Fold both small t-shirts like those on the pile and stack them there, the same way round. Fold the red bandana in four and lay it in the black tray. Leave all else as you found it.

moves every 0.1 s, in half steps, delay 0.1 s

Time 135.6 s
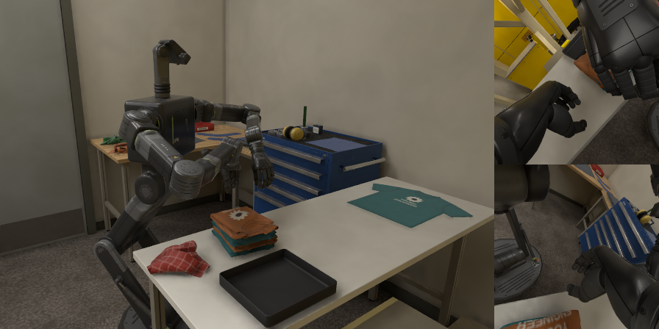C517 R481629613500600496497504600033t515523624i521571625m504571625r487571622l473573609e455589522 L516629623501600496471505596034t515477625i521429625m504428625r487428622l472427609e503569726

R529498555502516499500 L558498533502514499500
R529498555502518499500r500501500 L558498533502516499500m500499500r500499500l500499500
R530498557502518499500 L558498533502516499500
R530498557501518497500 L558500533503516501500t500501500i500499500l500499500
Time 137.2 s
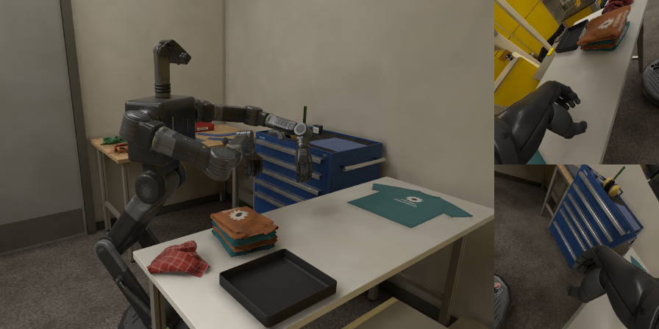C517 R505631660500600499539501592035t515522624i521572625m504572625r487572622l472574609e476586563 L562630648500600499510501599039t515480625i521426625m504426625r487426622l472424609e508571717

R514498545502510499500 L538498515502508499500
R513500539502508499500 L533500513500508500500
R507498524502506499500 L521498509
hold
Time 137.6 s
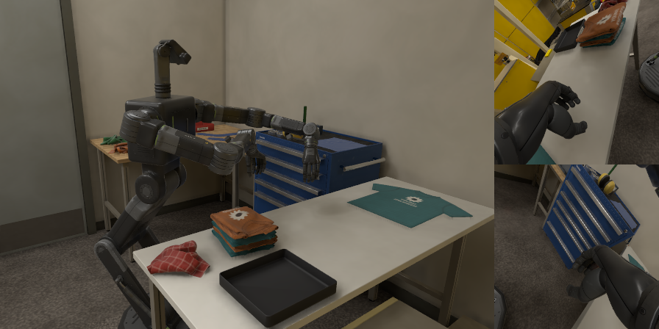C517 R508631669500600500545500589035t515522624i521572625m504572625r487573622l472575609e477586571 L570631651500600499516501599039t515480625i521426625m504426625r487425622l472424609e511572711

L497496499502500499500
hold
hold
hold
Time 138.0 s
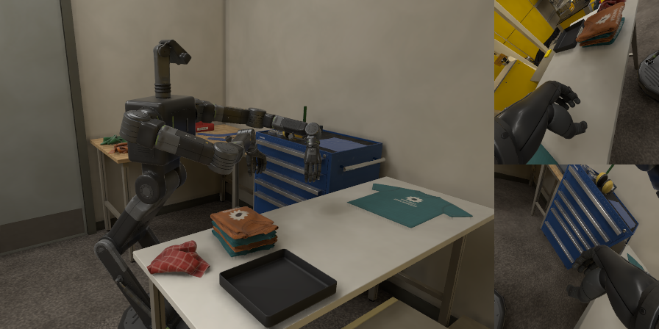C517 R508631669500600500546500589035t515522624i521572625m504572625r487573622l472575609e477586571 L571631652500600500516500599039t515480625i521426625m504426625r487425622l472424609e511572711

hold
R496498498
hold
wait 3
B502504497
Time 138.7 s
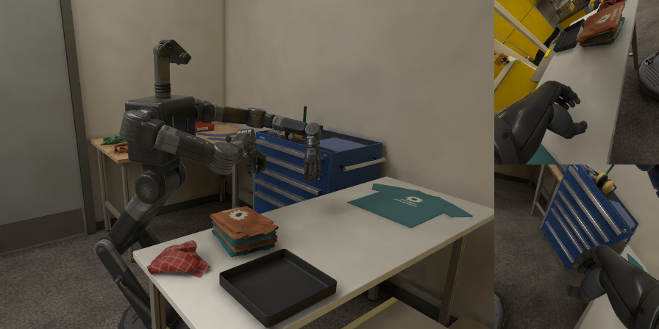C517 R508631669500600500546500589035t515522624i521572625m504572625r487573622l472575609e477586571 L571631651500600500516500599039t515480625i521426625m504426625r487425622l472424609e511572711

B506510492
B511517486
B515523480
B519530475
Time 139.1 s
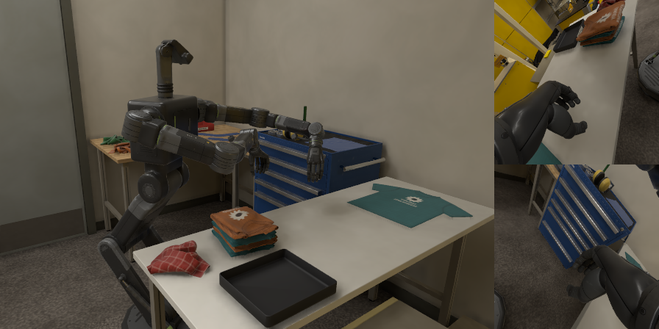C517 R515631670500600500549500587035t515522624i521572625m504572625r487573622l472575609e481586573 L577630650500600500520500598039t515480625i521426625m504426625r487425622l472424609e520572711

B523536470
B527542465
B530546461
L498498497 B533550458
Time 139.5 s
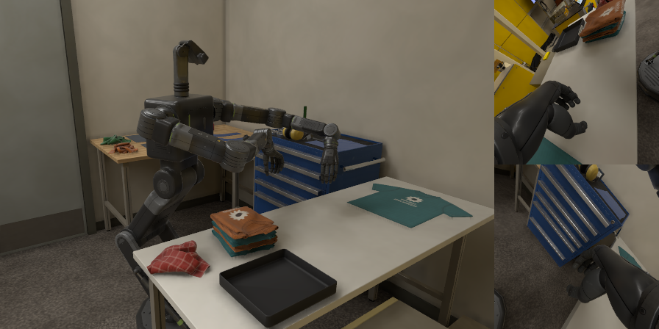C517 R535631672500600500558500582035t515522624i521572625m504572625r487573622l472575609e491586579 L594631646500600500529500596039t515480625i521426625m504426625r487425622l472424609e543572713

B535553455
B538556452
B538557451
B539558451
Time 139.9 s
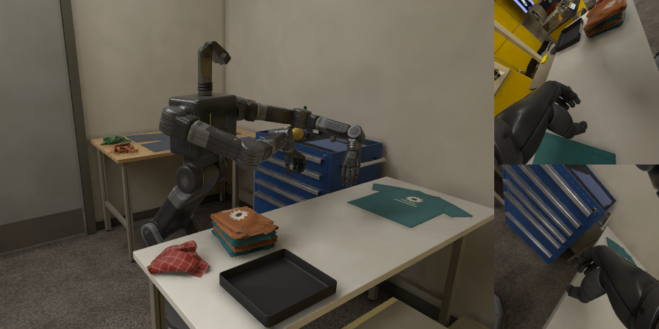C517 R562631671500600500568500573035t515522624i521572625m504572625r487573622l472575609e506586585 L618631638500600500542500591039t515480625i521426625m504426625r487425622l472424609e576572710

B539559450
B539557451
B538557452
B536554454
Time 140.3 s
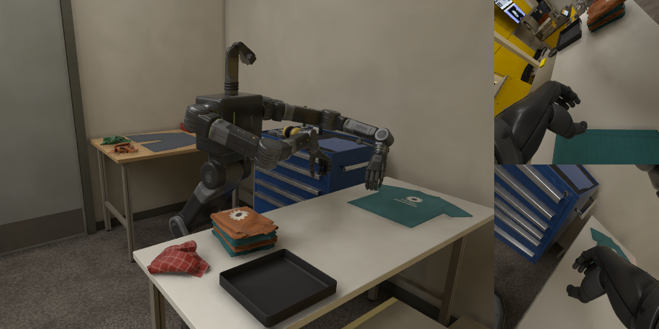C517 R591631666500600500578500563035t515522624i521572625m504572625r487573622l472575609e523586589 L641631625500600500555500584039t515480625i521426625m504426625r487425622l472424609e611572703

B533551457
B531547460
B528542464
B525537468
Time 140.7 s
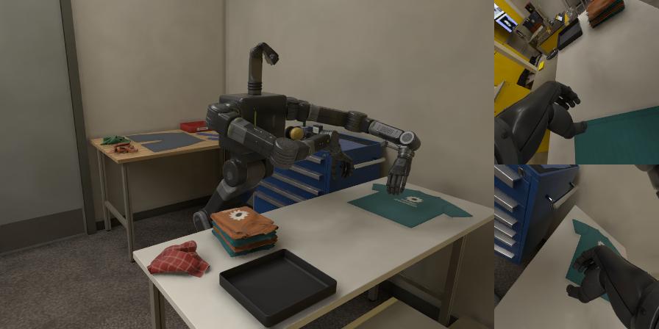C517 R614631660500600500585500553035t515522624i521572625m504572625r487573622l472575609e537586591 L659631612500600500564500577039t515480625i521426625m504426625r487425622l472424609e638572694

B520531474
B516526479
B511519484
B507512490
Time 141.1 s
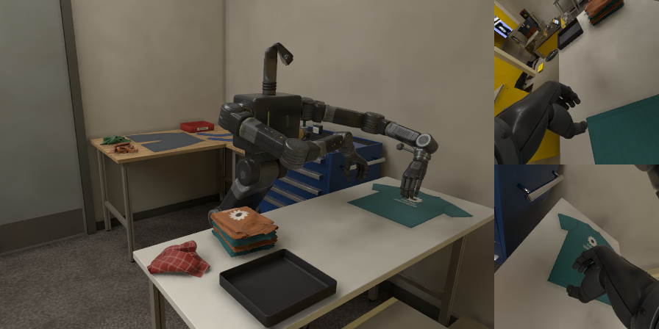C517 R626631654500600500588500547035t515522624i521572625m504572625r487573622l472575609e544586591 L668631604500600500569500572039t515480625i521426625m504426625r487425622l472424609e652572687

B503505496
hold
hold
hold
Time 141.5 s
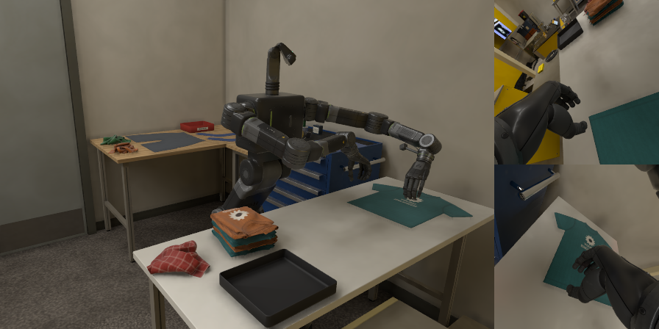C517 R627631654500600500589500546035t515522624i521572625m504572625r487573622l472575609e545586591 L668630603500600500570500572039t515480625i521426625m504426625r487425622l472424609e654572687

hold
hold
R500508504 L500506500
R500516507 L499516498
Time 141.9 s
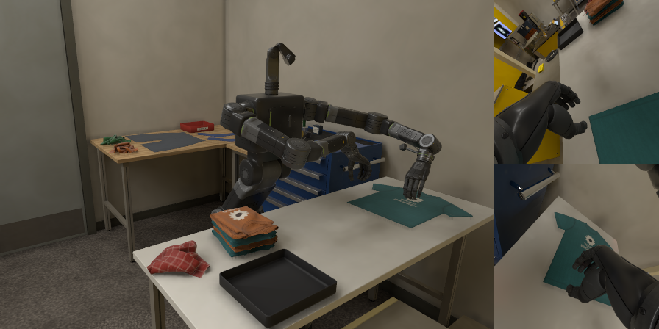C517 R627631654500600500589500546035t515522624i521572625m504572625r487573622l472575609e546586592 L669631604500600500570500572039t515480625i521426625m504426625r487425622l472424609e653572686

R501524509 L498524497
R502526511 L501528497
R502530511 L501530497
R502534511 L501534497
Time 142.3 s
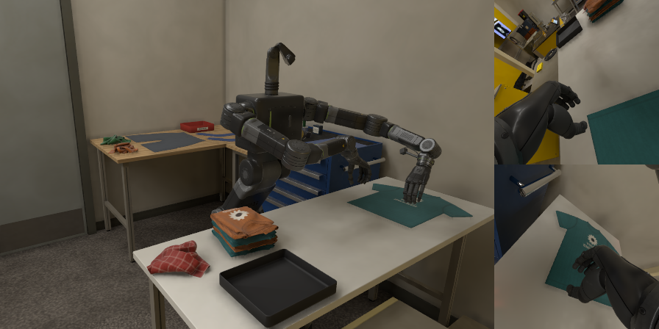C517 R628637656500600500589500547035t515522624i521572625m504572625r487573622l472575609e546589594 L669637603500600500570500572039t515480625i521426625m504426625r487425622l472424609e652575684

R502538511 L501538497
R502538511 L501538497
R501538509 L499540498
R502538508 L499538498
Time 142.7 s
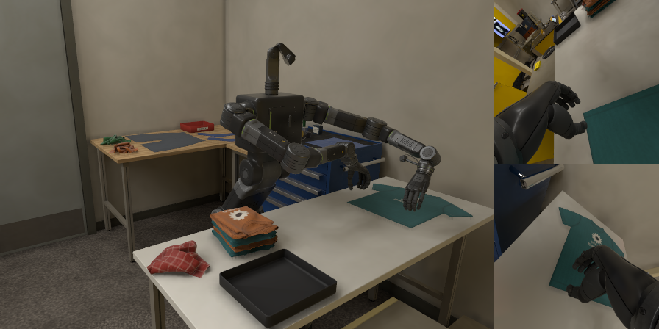C517 R629645658500600500589500546035t515522624i521572625m504572625r487573622l472575609e546593597 L670645602500600500570500572039t515480625i521426625m504426625r487425622l472424609e651579681

R501542506e499528522 L499540498
R500540504e492536523 L499538498
R497538502e491534521 L497538499
R497534502500498500500e494524517 L497534499
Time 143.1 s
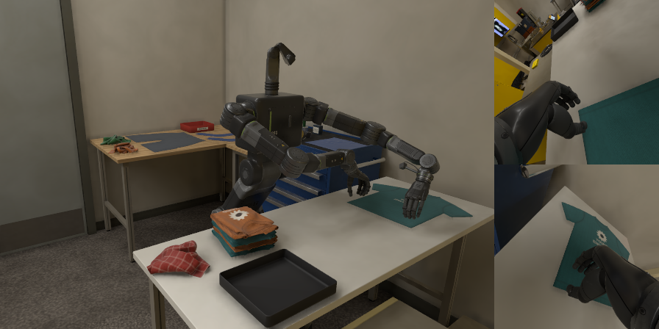C517 R630653659500600500589500546035t515522624i521572625m504572625r487573622l472575609e545599601 L670654602500600500570500572039t515480625i521426625m504426625r487425622l472424609e648584677

R497534499e496516514 L498532501
R498532501 L497530502
R498528501 L497526502
R497522502e495520515 L497522499
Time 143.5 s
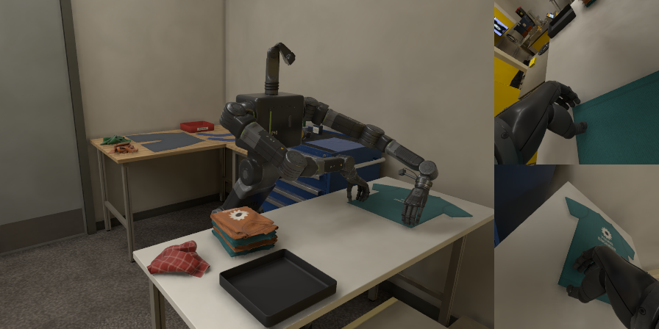C517 R629660659499600500588500547035t515522624i521572625m504572625r487573622l472575609e544603603 L670660602500600500570500572039t515480625i521426625m504426625r487425622l472424609e646587674

R497512499 L498512501
L497506502
hold
Rt501499500
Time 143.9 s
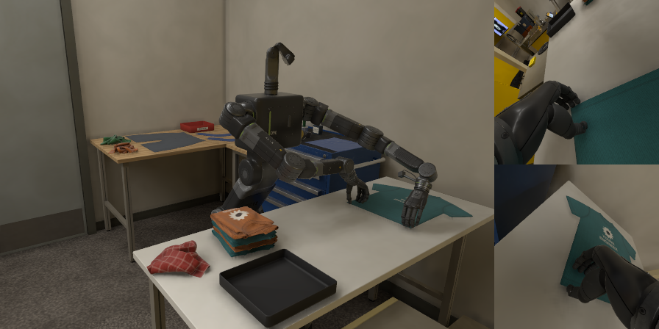C517 R630661659500600500588499547035t515522624i521571625m504571625r487573622l472575609e543604604 L670661602500600499570500572040t515481625i521426625m504426625r487425622l472424609e645588673

Ri500501501m500501501
R497504499t501503499i499500500m500500501r500496500l500496500 Lt500496499i500502499r500505500l500504500
R500504500t501512498i500495499m500498500r500494500l500494500 L500504504t501488498i500506499m500502500r500506500l500506500
Rt502523494i500490497m500495498 L501504506t502477495i500511498m500505499
R500504500t503531489i500484496m500492498r500497500l500497500 L501504506t503469490i500516496m500509498r500503500
R500502500t503525490i499486496m500492498r500497500l500497500 L501502506t502473489i500515496m500509498r500503500l500503500
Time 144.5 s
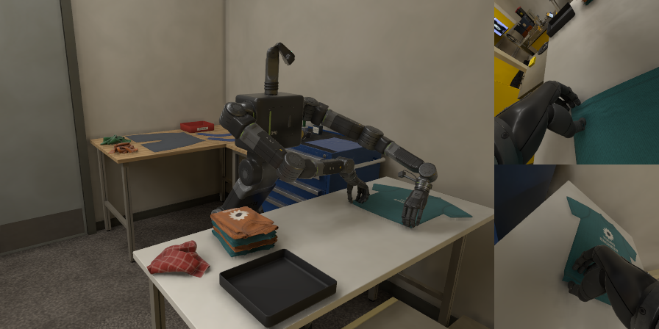C517 R630662659500600500588500547012t516538621i521564623m504567623r487567622l472569609e544604605 L671661602500600499570500572017t517465621i521435624m504430624r487431622l472429609e645588673

R501500502t501514494i499490497m500493499r500496500l500496500 L501500506t501484493i500511497m500507499r500505500l500505500
R501500502t501511495i499489497m500494499r500495500l500495500 L501500506t501491497i499510498m500506500r500505500l500505500
R501500502t501508497i500490498m500496500r500495500l500495500 L502500508t500495499r500505500l500505500
R501500502t501510496i500489497m500496500r500496500l500496500 L502500508t501492497i499512497m500504500r500505500l500505500
